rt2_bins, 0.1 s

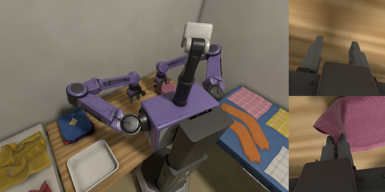R 437 -133 70, 0 2 -100, 22 -98 -2, 9. L 370 112 102, 0 0 -100, 22 -98 0, 49. Base. Camera -265 331 865, 62 -29 -73, -41 -91 1

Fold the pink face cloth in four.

0 129 122 131 134 129 128 237 128 128 128 128 128 128 122 128 128 128
